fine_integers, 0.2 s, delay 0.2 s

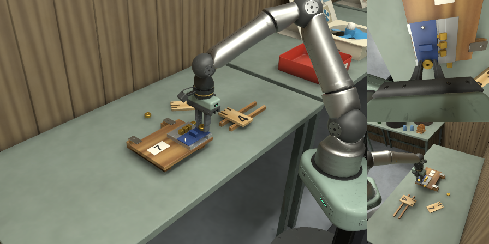R 469 -162 893, 0 1 -100, 53 -85 -1, 25. Base. Camera 764 920 1641, -17 -82 -55, -98 21 0
46903,-16207,89276,-30149,-8576,10,2533,0,0,0

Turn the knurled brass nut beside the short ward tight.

46886,-16149,89270,-31062,4720,101,26,-4,-5,-1
